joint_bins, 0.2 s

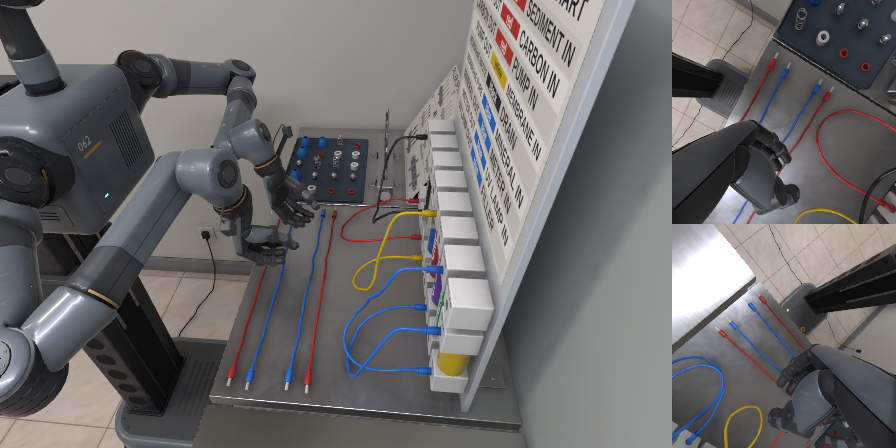R joints 39 65 -34 140 73 -89 -114, 490 -131 232, 77 24 -60, -63 6 -78, 29, tips 17 24 124, 26 70 125, 6 69 125, -15 70 121. L joints 43 62 -64 138 41 -78 -117, 499 93 143, 83 -31 -47, 43 -18 88, 29, tips 17 -24 124, 26 -70 124, 6 -69 125, -15 -70 121. Torso joints 767. Base. Camera 663 -668 791, -10 74 -67, 99 10 -3

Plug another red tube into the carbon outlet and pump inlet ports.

128 128 128 128 128 128 128 77 128 128 128 128 128 128 128 128 128 128 128 128 128 128 128 128 128 128 128 78 128 128 128 128 128 128 128 128 128 128 128 128 128 128 128 128
